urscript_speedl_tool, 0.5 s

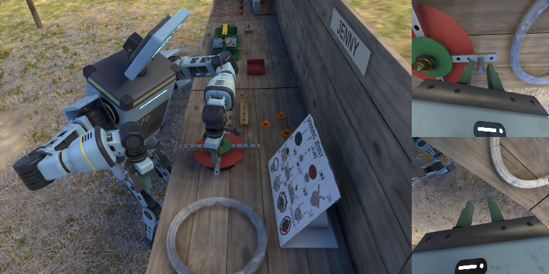R -276 765 730, 0 100 -1, 65 0 -76, 34. L -25 823 901, -1 100 -1, -34 -1 -94, 30. Base. Camera 1811, -5 62 78, 100 8 0

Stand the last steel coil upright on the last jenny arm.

speedl(in_tool([0.000, 0.000, 0.000, 0.00, 0.00, 0.00]), a=5) # right
rq_move(177) # right
speedl(in_tool([-0.008, -0.117, -0.094, 0.00, 0.00, 0.06]), a=5) # left
rq_move(186) # left
set_base([0.000, 0.000, 0.000])
